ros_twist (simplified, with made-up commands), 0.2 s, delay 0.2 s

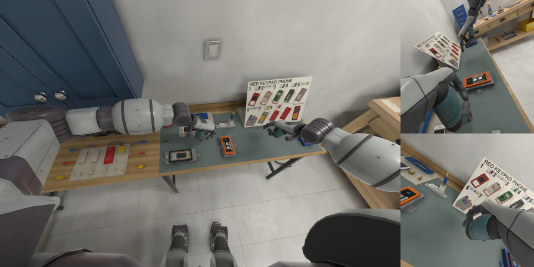R 544 -414 95, -1 0 -100, 98 18 -1, 0, tips 44 96 117, 40 136 150, 7 50 80. L 521 -20 96, -9 -4 -100, -44 90 0, 0, tips 24 -45 133, 27 -69 136, 9 -54 88. Base. Head 2 56. Camera 111 1 758, 56 2 -83, 3 -100 0

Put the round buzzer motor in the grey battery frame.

right_twist: {linear: {x: 0.000, y: 0.000, z: 0.000}, angular: {x: 0.00, y: 0.00, z: 0.00}}
right_gripper: {position: 0.000}
right_thumb: {thumb_x: 0.000, thumb_y: 0.000, thumb_z: 0.000}
right_index: {index_x: 0.000, index_y: 0.000, index_z: 0.000}
right_middle: {middle_x: 0.000, middle_y: 0.000, middle_z: 0.000}
left_twist: {linear: {x: 0.000, y: 0.000, z: 0.000}, angular: {x: 0.00, y: 0.00, z: 0.00}}
left_gripper: {position: 0.000}
left_thumb: {thumb_x: 0.000, thumb_y: 0.000, thumb_z: 0.000}
left_index: {index_x: 0.000, index_y: 0.000, index_z: 0.000}
left_middle: {middle_x: 0.000, middle_y: 0.000, middle_z: 0.000}
cmd_vel: {linear: {x: 0.045, y: -0.179}, angular: {z: -0.09}}
head: {pan: 0.00, tilt: 0.00}
